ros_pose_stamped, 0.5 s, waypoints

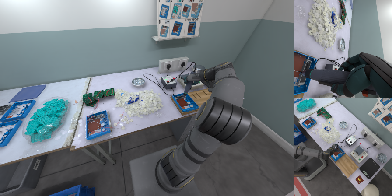R 432 -284 190, 44 -34 -83, 65 76 3, 30, tips 12 16 105, 20 58 105, 5 58 105. Base. Head -17 45. Camera 17 134 574, 68 -21 -71, -29 -96 0
pose: {position: {x: 0.4318, y: -0.2840, z: 0.1903}, orientation: {x: 0.332, y: 0.898, z: -0.088, w: 0.276}}
gripper: {position: 0.0301}
thumb: {thumb_x: 0.0124, thumb_y: 0.0157, thumb_z: 0.1045}
index: {index_x: 0.0201, index_y: 0.0584, index_z: 0.1050}
middle: {middle_x: 0.0049, middle_y: 0.0584, middle_z: 0.1051}
base: {forward: 0.0000, left: 0.0000, turn_left: 0.000}
head: {pan: -0.298, tilt: 0.787}

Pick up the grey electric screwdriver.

pose: {position: {x: 0.4316, y: -0.2838, z: 0.1912}, orientation: {x: 0.332, y: 0.897, z: -0.088, w: 0.276}}
gripper: {position: 0.0150}
thumb: {thumb_x: 0.0134, thumb_y: 0.0427, thumb_z: 0.0966}
index: {index_x: 0.0179, index_y: 0.0435, index_z: 0.1001}
middle: {middle_x: 0.0046, middle_y: 0.0464, middle_z: 0.1006}
